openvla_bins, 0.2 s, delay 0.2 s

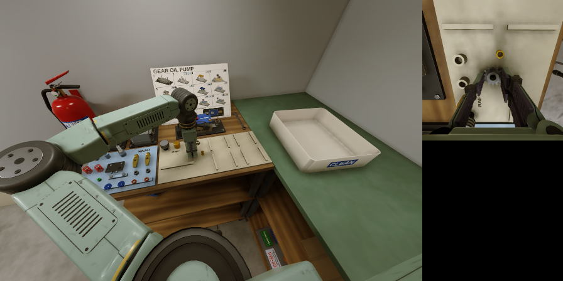R -87 44 633, 0 71 70, 22 68 -70, 34. Camera 512, 0 -71 -70

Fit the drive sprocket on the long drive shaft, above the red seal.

128 128 128 128 128 128 30
